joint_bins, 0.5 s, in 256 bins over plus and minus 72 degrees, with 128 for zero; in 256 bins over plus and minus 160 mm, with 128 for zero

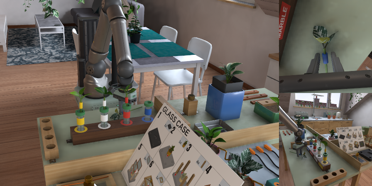R joints -42 14 -36 129 11 39 -123, 408 51 19, 1 -2 -100, -86 -51 0, 28. Torso joints 402. Camera 1649 -369 711, -85 34 -41, 35 93 4

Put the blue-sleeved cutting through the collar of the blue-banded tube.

125 123 126 126 121 134 135 26 128
